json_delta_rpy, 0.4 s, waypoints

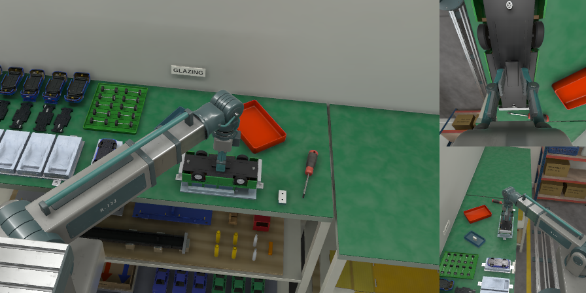R 494 -397 95, 0 0 -100, 100 1 0, 28. Base. Camera -562 -425 1337, 67 2 -74, 9 -99 5

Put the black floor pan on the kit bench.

{"arm": {"position": {"x": 0.0, "y": 0.0, "z": 2.0}, "grip": 0.15}}
